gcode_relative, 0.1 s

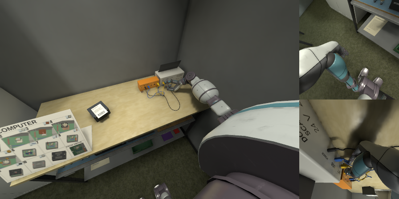R 724 -565 848, 79 60 -8, -17 9 -98, 7, tips 22 39 153, 23 78 155, 9 54 93. L 138 238 651, -18 -44 -88, -40 -79 47, 119, tips 21 14 152, 30 -130 154, 6 -130 154. Base. Head -31 49. Camera 149 -39 1496, 56 -33 -75, -51 -86 0

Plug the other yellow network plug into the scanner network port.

T1 G91 G1 X0.0 Y0.0 Z0.0 A0.0 B0.0 C0.0 S0.8
T1 M100 (index) 0.1 -1.5 0.3
